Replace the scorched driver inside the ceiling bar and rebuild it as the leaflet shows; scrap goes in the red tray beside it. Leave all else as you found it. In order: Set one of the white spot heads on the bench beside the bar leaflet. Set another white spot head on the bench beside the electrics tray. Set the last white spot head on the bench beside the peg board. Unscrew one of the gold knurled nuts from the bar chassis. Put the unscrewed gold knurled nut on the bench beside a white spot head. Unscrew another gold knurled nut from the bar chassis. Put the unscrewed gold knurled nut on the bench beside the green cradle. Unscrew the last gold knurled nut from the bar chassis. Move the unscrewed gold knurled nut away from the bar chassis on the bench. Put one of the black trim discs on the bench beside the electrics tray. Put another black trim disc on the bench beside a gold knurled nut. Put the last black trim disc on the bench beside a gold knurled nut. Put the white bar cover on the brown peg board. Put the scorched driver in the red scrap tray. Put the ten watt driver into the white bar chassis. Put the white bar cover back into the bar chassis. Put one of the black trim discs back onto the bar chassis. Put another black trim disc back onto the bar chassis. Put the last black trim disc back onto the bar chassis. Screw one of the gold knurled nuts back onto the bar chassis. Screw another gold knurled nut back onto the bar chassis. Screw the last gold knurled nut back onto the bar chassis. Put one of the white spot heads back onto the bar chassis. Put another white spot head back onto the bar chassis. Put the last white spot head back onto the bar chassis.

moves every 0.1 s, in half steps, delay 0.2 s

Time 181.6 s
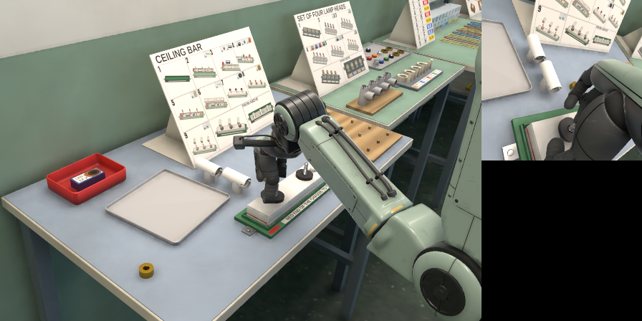C531 R515638453500600500490500599032t522521631i522593634m508552593r487549580e568600353

Rt500476506i506515504m499561533
Rt498488500i505504501m503543510
Rt498496499i504503500m502519501
Rt498498499
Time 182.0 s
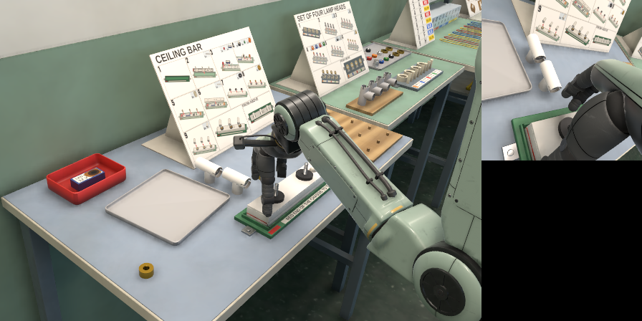C531 R515638453500600500490500599109t522489648i528623650m506613650r487549580e568600353

R500496500t499502501i501499500m501498500
R498480499500498500500t499506501i500495500m500492500
R495462496500496500500t500509501i500493500m500489500
R485464489500494500500t500511500i500494498m500489499
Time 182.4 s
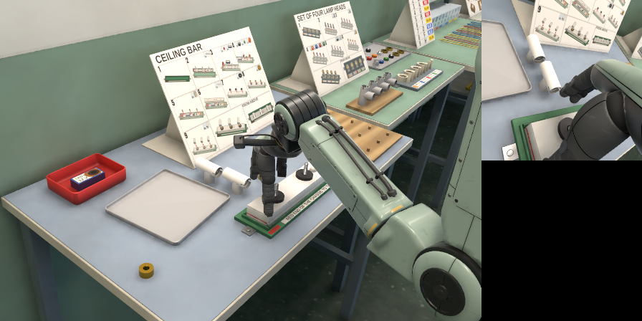C531 R515638453500600500489500599114t520489648i531620651m508623650r487549580e568600353

R473476478500492500500m500490500
R453496463500490500500t500506499i500495499m500490500
R438514449500486500500t500504498i500493500m500489500
R430522443500484500500t500507500i500490501m500489500
